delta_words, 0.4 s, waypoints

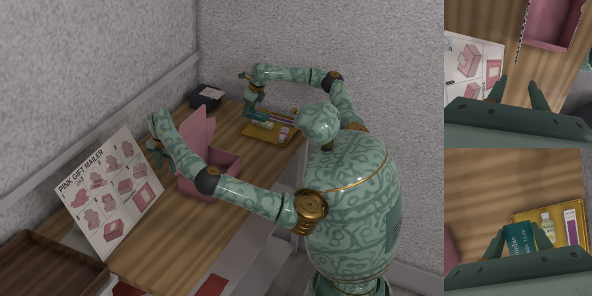R 119 1357 2225, -22 97 13, 49 -1 87, 54. L -190 1296 1732, 5 99 10, 88 0 -48, 45. Base. Camera 2276, 0 57 82, 100 -1 0

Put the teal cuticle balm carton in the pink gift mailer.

R left 65 up 8 near 135 tipaway 0 close 2 L right 0 B500500500
